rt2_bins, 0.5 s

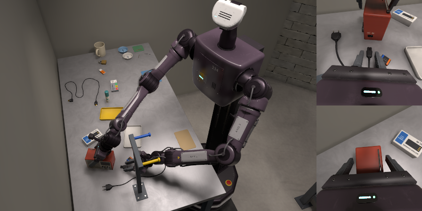R 717 -196 873, 43 -38 -82, -66 -75 0, 98. L 594 -72 817, 62 -55 -56, -67 -75 -1, 33. Base. Camera 889 621 2103, -40 -55 -74, -81 58 1

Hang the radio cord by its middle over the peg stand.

0 115 137 171 129 128 133 28 106 159 159 128 128 128 178 128 128 128
